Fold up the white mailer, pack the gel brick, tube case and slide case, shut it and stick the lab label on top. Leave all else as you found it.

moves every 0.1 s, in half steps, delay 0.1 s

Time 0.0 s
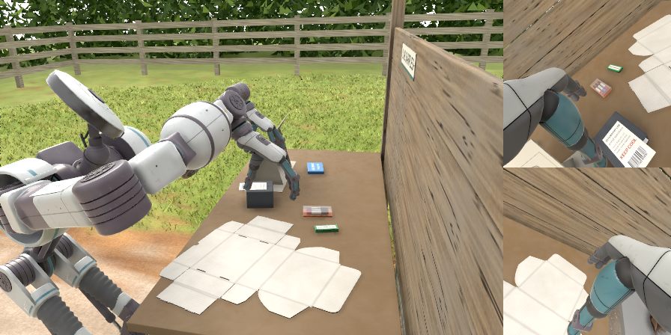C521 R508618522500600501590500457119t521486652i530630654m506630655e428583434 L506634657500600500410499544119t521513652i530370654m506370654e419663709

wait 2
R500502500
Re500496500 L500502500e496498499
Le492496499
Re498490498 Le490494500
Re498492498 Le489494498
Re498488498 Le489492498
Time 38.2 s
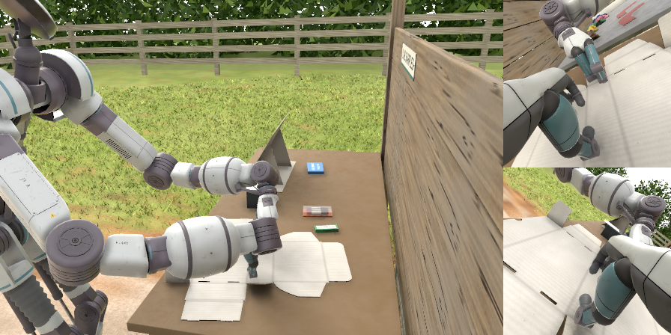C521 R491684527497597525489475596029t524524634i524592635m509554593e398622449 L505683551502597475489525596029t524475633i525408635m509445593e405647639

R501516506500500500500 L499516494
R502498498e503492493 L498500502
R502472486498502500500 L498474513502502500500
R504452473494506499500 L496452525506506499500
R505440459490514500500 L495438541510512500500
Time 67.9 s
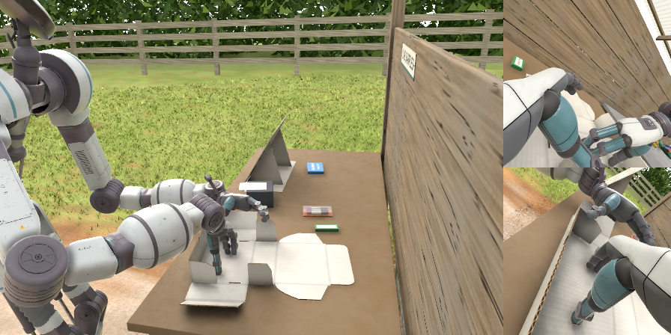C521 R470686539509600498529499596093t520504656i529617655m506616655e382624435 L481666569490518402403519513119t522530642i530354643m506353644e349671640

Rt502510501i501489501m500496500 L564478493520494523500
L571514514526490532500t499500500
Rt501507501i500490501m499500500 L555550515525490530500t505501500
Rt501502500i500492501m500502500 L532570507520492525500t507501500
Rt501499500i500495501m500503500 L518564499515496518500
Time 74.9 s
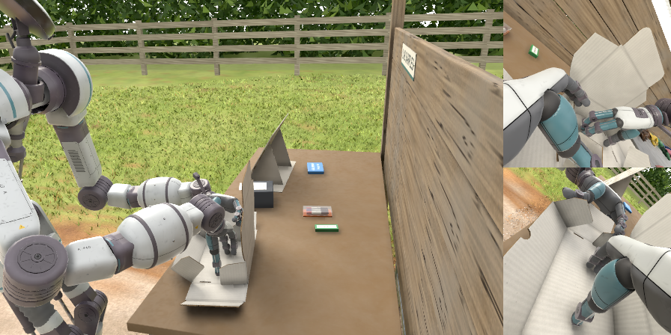C521 R470686539509600498529499596093t520503656i529617655m506615655e382624435 L469668574492517402401506509119t522545630i530402655m511391654e335670647

L511520496501500504500t500497502i500503500m495500500
L511520496501502504500t500490507i500509499m495502500
L511522496500502502500t500484511i500515498m495505499
L512522498500502500500t500481512i500514498m495508499
L512522498500500498500t500483509m496508499
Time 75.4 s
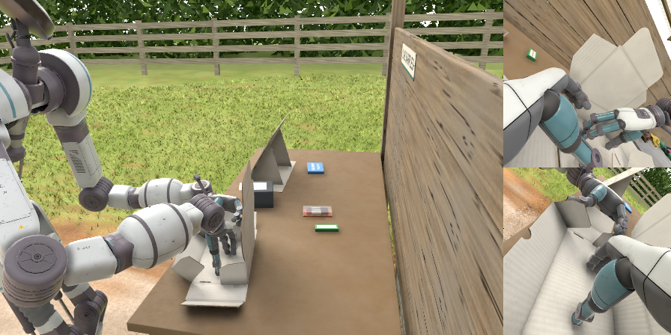C521 R470686539509600498529499596093t519503656i529617655m506615655e382624435 L471669574493517402401511509107t522533638i530414653m510399654e336671645

L512522498500500498500t500484507m496508499
L510522496500500500500t500483505m496510499
Lt500485505
Lt500488503
Lt500491502
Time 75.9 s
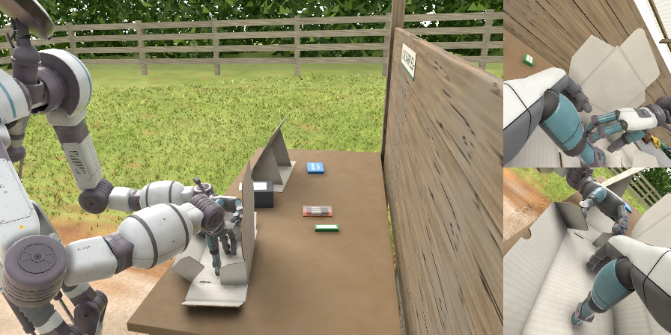C521 R470686539509600498529499596093t519503656i529617655m506615655e382624435 L472669574495517402402518509073t522506651i530419652m510406653e337672642

Lt500493501
Lt500484505
Lt500485505
R501528496
R501520496 L504518499500502514500t500494501
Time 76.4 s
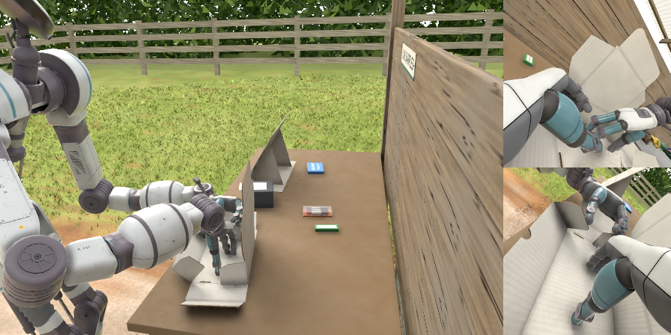C521 R470686539509600498529499596093t519503656i529617655m506615655e382624435 L472669574495517402402518509055t522488657i530419652m510406653e337672642

R499508496 L506514499501500520500t500497500
R487486498t502505501 L506510499503500530500
R470460501 L504506499504500536500
R440440506t501500500i501498500 L504504499503502540500m496503500
R410442509t500487497i501511499m500506500 L504504499503500542500
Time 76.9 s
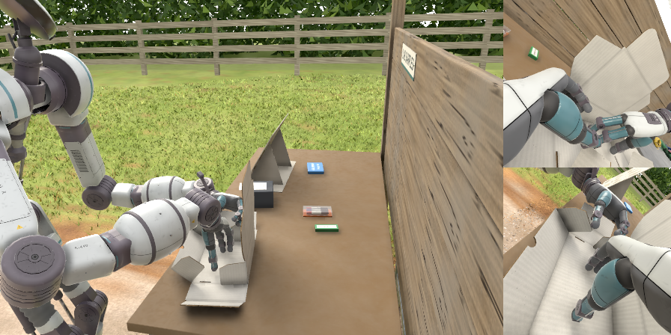C521 R466681539508600496529501596084t521508657i529610656m506615655e381623433 L473668574492518402400503509049t522483657i530419652m510408653e338670648

R391462513i501511498e458486458 L506504497503500542500
R422484509t500490497 L502508498503500530500
hold
R500504500
hold
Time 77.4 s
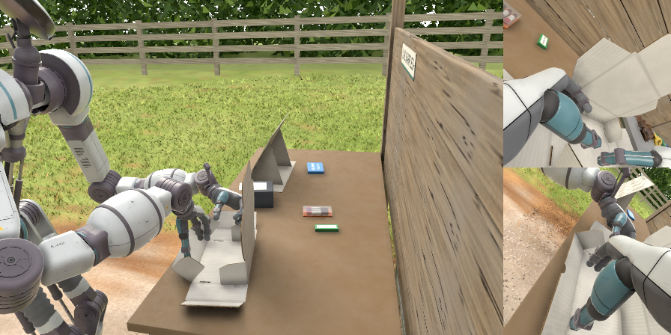C521 R449673541509600495529502596105t521495653i530620654m506621655e374620426 L473665573489518402402484508049t522483657i530419652m509409653e342667655

R502504500
hold
R502500500 L502500500500500500500
hold
hold
